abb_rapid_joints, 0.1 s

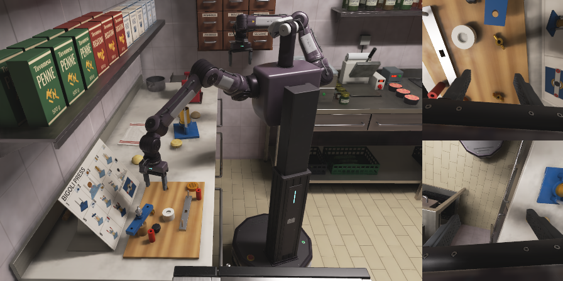R joints 149 -9 -118 72 -77 67 164, 438 74 430, 0 0 -100, 0 100 0, 110. L joints 42 138 -124 79 -23 44 12, -160 700 136, 0 0 -100, 59 80 0, 71. Torso joints 828. Base. Camera -1226 774 973, 82 -25 -51, -30 -95 -2
T_ROB_R: MoveAbsJ [149.4,-9.3,-118.4,72.3,-76.6,66.9,164.0], vmax, fine, tool0;
T_ROB_R: g_MoveTo 110.0;
T_ROB_L: MoveAbsJ [42.4,137.9,-123.6,79.0,-23.5,43.6,11.5], vmax, fine, tool0;
T_ROB_L: g_MoveTo 70.5;
Set_torso [828.3];
Set_base [0.0,0.0,0.0];

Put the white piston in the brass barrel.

T_ROB_R: MoveAbsJ [149.3,-9.4,-118.5,72.2,-76.6,67.0,163.9], vmax, fine, tool0;
T_ROB_L: MoveAbsJ [47.6,137.9,-132.0,74.9,-20.4,43.9,7.4], vmax, fine, tool0;
